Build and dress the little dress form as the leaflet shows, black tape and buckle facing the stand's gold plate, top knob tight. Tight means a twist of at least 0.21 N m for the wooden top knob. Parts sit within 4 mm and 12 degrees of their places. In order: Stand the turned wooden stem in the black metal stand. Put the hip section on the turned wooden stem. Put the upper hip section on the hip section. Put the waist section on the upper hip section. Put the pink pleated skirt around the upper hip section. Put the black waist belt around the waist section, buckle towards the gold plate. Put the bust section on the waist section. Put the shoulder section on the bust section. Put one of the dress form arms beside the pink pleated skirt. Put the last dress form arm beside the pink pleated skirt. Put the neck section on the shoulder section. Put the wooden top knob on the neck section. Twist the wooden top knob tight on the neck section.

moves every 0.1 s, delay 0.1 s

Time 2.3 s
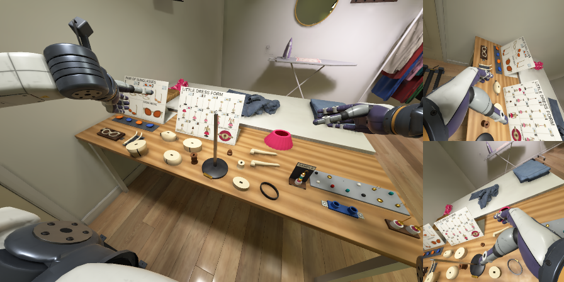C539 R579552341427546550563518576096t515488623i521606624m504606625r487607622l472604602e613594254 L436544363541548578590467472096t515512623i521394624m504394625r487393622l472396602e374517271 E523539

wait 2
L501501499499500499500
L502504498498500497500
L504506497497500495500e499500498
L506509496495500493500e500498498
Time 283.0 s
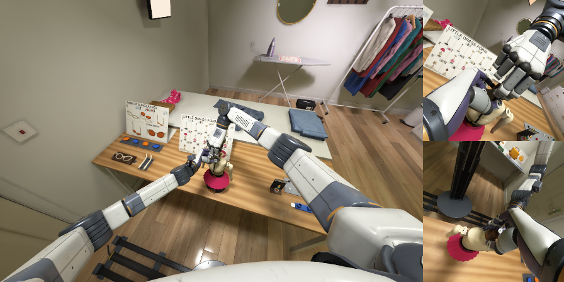C546 R506640365500600500447500415025t515526625i524565626m506566626r490540566l479539559e558585321 L504647365591534522523500403019t515476624i515430625m506455563r490457556l478458551e410617272 E492546

Rt502522494i498490497m499490496r500500498l500501498
R500501501500501500500t503526492i498489496m499488495r500500497l501500497
R500501501500515500500i498488496m500487495r500500497l501501497
R499501501500535500500t503525491i498487495r500500497l501501498e537515488
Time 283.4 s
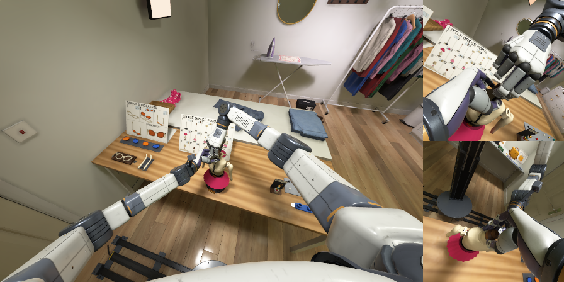C546 R506640365500600500446500416022t514528624i524564626m506566626r490540563l479539557e558585321 L504647365591534522523500403019t515476624i515430625m506455563r490457556l478458551e410617272 E492546

R500501500500550500500t504529489i498485495m499485494r500500497l500500498
R501501500500554500500t505532487i498484494m499483492r500500497l500500498
R501501501501555500500t506534486i497484494m499482492r500500497l500500498
R500501501501555500500t507533486r500501497l500501498
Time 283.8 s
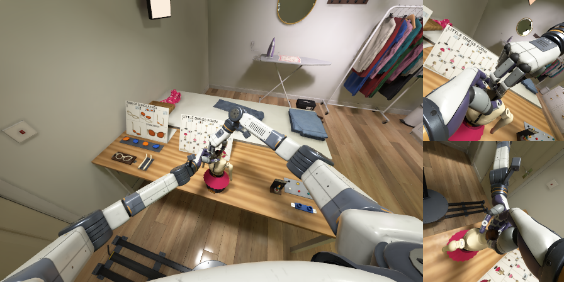C546 R506640365501600500406500467021t512529624i525563625m507566626r490540560l479540554e574592315 L504647365591534521523500403019t515476624i515430625m506455563r490457556l478458551e410617272 E492546

R500501501501555501500t509533487m498480492l500501498e538509476
R500501501500553501500l500501498e526512477
R501501501500552500500t509533486r499501499e512519479
R501502501500552500500
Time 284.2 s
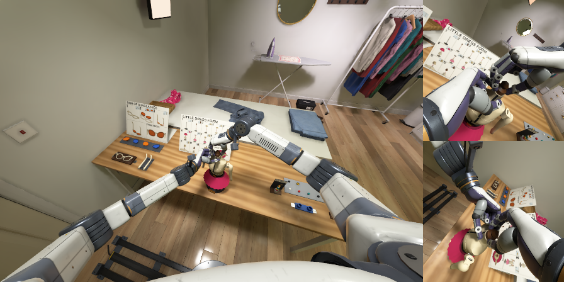C546 R506640365500600499408500540021t512529624i524563625m508566626r490541557l478541552e589597305 L504647365591534521523500403019t515476624i515429625m506455563r490457556l478458551e410617273 E492546

R501502501501552499500
R501501501500554499500t509533486m498480491r500501499l500501499
R501501501500554499500
R501502501500555500500 Lt504468488
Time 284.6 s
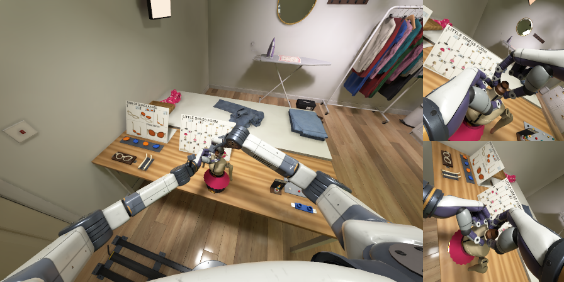C546 R506640365500600500458500591021t514529624i524564625m508566626r490542556l478542551e587606299 L505647365592534521523500403019t515476624i515430625m506455563r490457556l478458551e410617273 E492546

R500501500500555499500
R500501500499555499500
R500501500499543499500t503517495i499491497m498490496
R500501500500522499500t499500500i500499500m500499500
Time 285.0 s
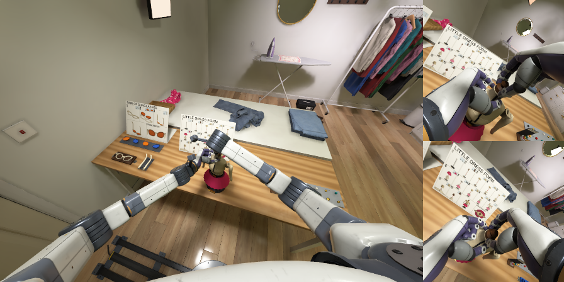C546 R506640365499600500532500595022t516529624i524564626m508566626r490542556l478542551e570614299 L505647365592534521522500403019t515476624i515430625m506455563r490457556l478458551e410617272 E492546

R501501500t500498500i500502500m500502500
R501501500499501500500t501496500i499504500m501504500
R500501500499500500500t501496500i499504500m501505500
Rt500497500i500503500
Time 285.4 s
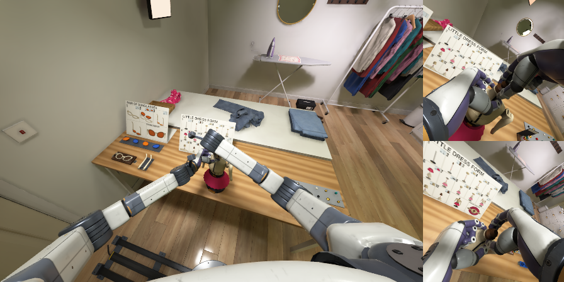C546 R506640365500600500542500591028t515525624i524568626m508569626r490542556l478542551e564615299 L504647365591534522523500403019t516476624i515430625m506455563r490457556l478458551e410617272 E492546

Ri500501500m499501500r500500503l500498503
Rt499500500m498499499r500499504l500499503
R500500501500489500500r500497504l501498506
R500500501500469500500t500501500r500499505l501499503
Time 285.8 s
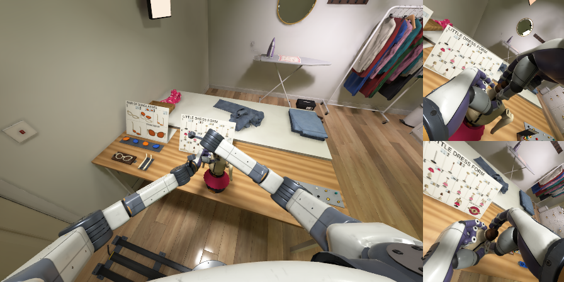C546 R506640365500600500541500591032t515523624i523570626m507570626r490541559l478541553e564615299 L504647365591534522523500403019t516476624i515430625m506455563r490457556l478458551e410617272 E492546

R501500500500453500500m500499500e547489497
R501500499500447500500r500500504l500500502
R501500500500446501500r500500502
R500500500500446501500r500500502
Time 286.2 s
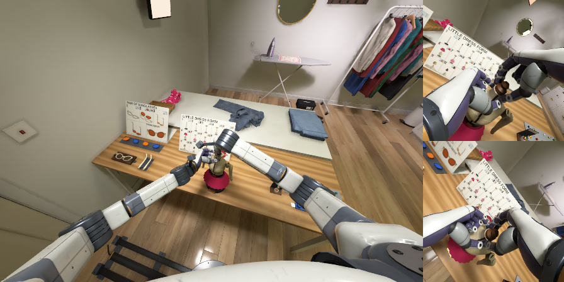C546 R506641365501600500479500598031t515524624i523570626m507569625r490540564l478540557e578611299 L504647365591534522523500403019t516476624i515430625m506455563r490457556l478458551e410617272 E492546

R500500501500446501500l500500502
R500500501500447501500r500500501
R500499501499448501500l501500501
R500499501499448501500
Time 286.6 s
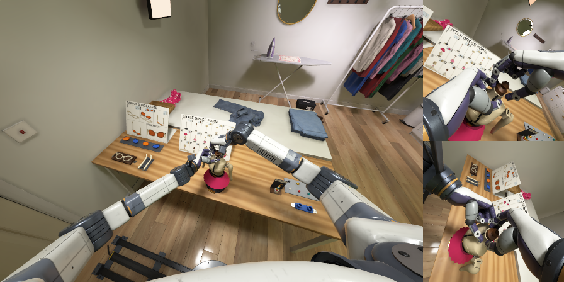C546 R506641365501600500418501558031t515524624i523570626m507569625r490540566l478540559e590602301 L504647365591534522523500403019t516476624i515430625m506455563r490457556l478458551e410617272 E492546

R500499501500449501500l501499500
R499500501500448501500
R499500500499447500500
R499500500499445500500
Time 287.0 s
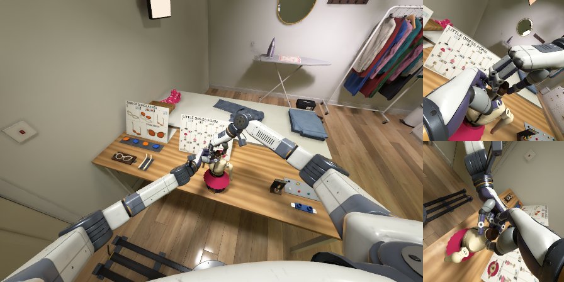C546 R506641365500600501401501489031t515524624i523570626m507569625r490540566l479539559e584596309 L504647365591534522523500403019t516476624i515430625m506455563r490457556l478458551e410617272 E492546

R499500500500446500500
R499500500500445500500
R500499500499453500500
R500499500499473499500
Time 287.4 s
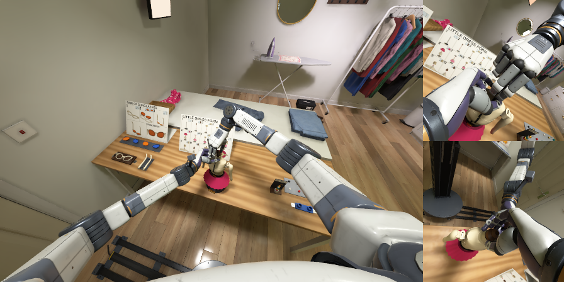C546 R506640365499600501435500424031t515524624i523570626m507569625r490540566l479539559e566589318 L504647365591534522523500403019t516476624i515430625m506455563r490457556l478458551e410617272 E492546

hold
R501500500
Rt500505500i500494500m500495500
hold
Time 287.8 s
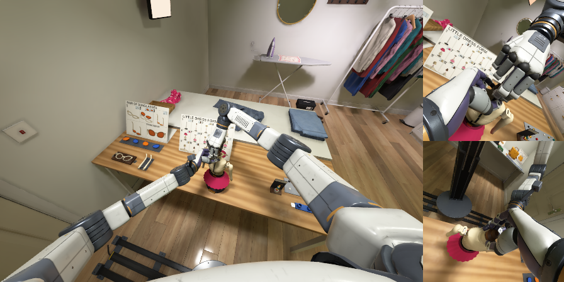C546 R506640365500600500447500415030t515524624i523569626m507569625r490540566l479539559e558585321 L504647365591534522523500403019t516476624i515430625m506455563r490457556l478458551e410617272 E492546

Rt500505500i500494500m500495500
Rt500499500i500493500m500499500
Rt500511497i499494498m499494498r500500499
Rt502525492i498489496m499489495r500500497l500500498
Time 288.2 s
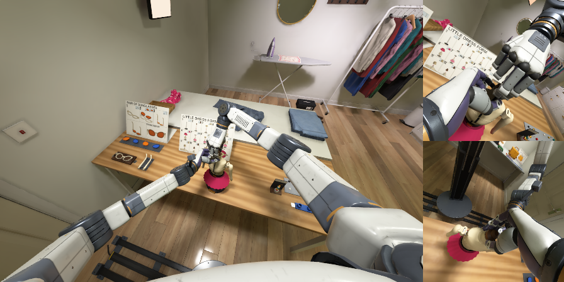C546 R506640365500600500447500415024t515525625i524563627m507566626r490540566l479539559e558585321 L504647365591534522523500403019t516476624i515430625m506455563r490457556l478458551e410617272 E492546

Rt503536485i498485493m499484492
Rt502529489i498487495m499486494r500500497l501500497
R499501500500507500500t501524492i498490496m499487495r500500497
R499501500501527500500r500500497l501501497
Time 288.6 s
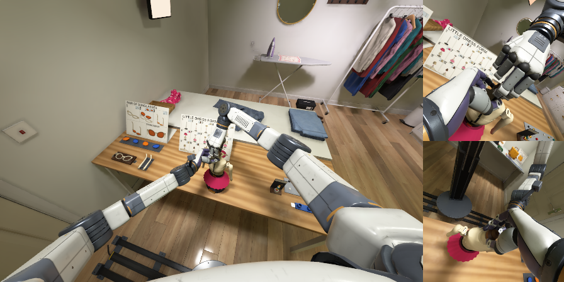C546 R506640365500600500446500416021t515528624i524562625m506566625r490540562l479539557e558585321 L504647365591534522523500403019t516476624i515429625m506455563r490457556l478458551e410617272 E492546

R499501501501545500500t503526491i498488496m500486494r500500497e547520483
R501501501500553500500t505529489i498487496m500484493r500500497l500500498
R501501501500554500500t506532487i498485495m499482492r500501497l500500498
R500501502501554500500
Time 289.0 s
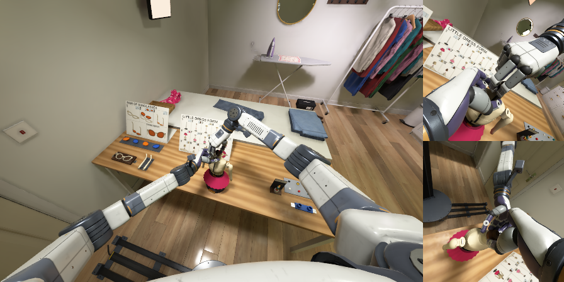C546 R506640365501600499408500461020t513529624i524562625m507566626r490540559l479539554e572592315 L504647365591534521523500403019t515475624i515429625m506455563r490457556l478458551e410617272 E492546

R499501502501555500500l500501499
R500501502501554501500r499501499l500501499
R501501502501553501500e518518477
R501501502501552500500
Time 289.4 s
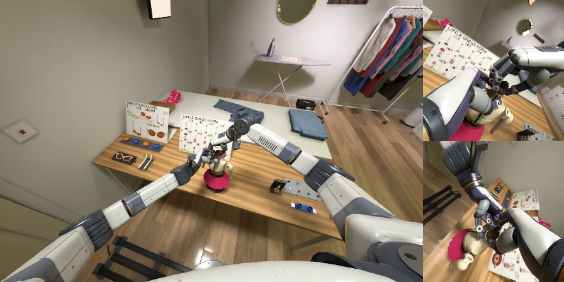C546 R506640365500600500406500533019t514529624i524561625m505566626r490541557l479540552e588598306 L504647365591534521523500403019t515475624i515429625m506455563r490457556l478458551e410617273 E492546

R501501502500552499500t506531487m500481491r500501499l500501499e495522484
R502501502500553499500
R502501501500554500500
R502501501500554499500
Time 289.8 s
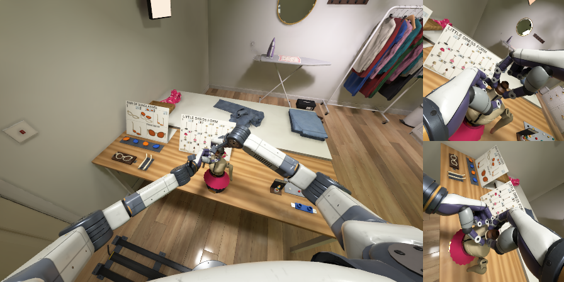C546 R506640365500600500451500587019t514530624i524562625m506566626r490542556l478541551e587607299 L505647365592534521522500403019t515476624i515429625m506455563r490457556l478458551e411617272 E492546

R502501501500555499500
R502501501500555499500
R501501500500550499500
R501501500499531499500
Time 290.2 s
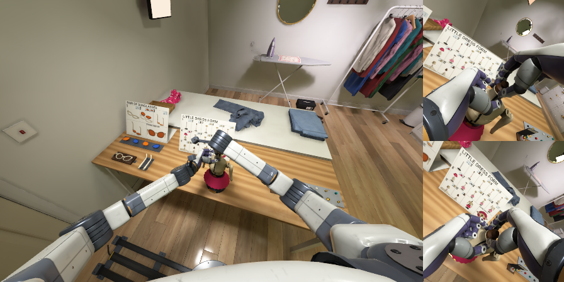C546 R506640365499600501524499597019t514530624i525562625m507566626r490542556l478542551e571615297 L505647365592534521522500403019t515476624i515429625m506455563r490457556l478458551e411617272 E492546

R502501499499513499500
hold
Rt507531487i497485494r500501500
hold
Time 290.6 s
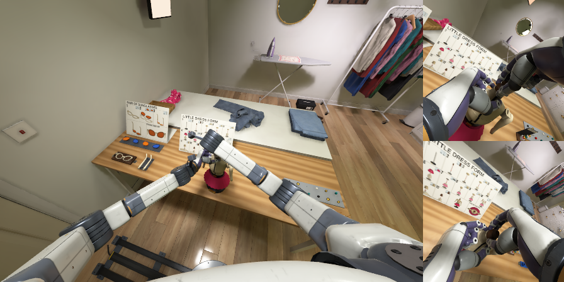C546 R506640365500600501543499590019t514530624i525561625m507567626r490542556l478542551e563616298 L505647365592534521522500402019t515476624i515430625m506455563r490457556l478458551e411617272 E492546

R501501500
Rt507529488i496486494
Rt504515496i498493498m499491497
Rt499500500i501500500m500501500
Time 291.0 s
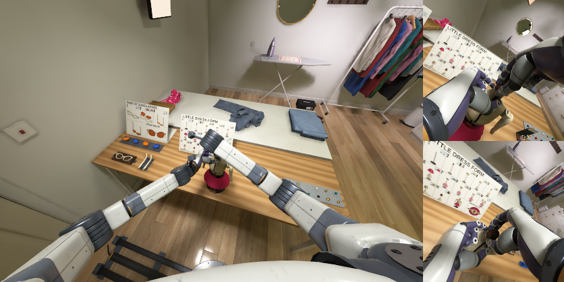C546 R506640365500600501543499591020t514529624i524562625m507567626r490543556l478542551e563616298 L505647365592534521522500402019t515476624i515430625m506455563r490457556l478458551e411617272 E492546

Rt499498500i501502500m500503500
Rt499496500i500504500m500505500
Rm500504500
Rt499498500m500501500
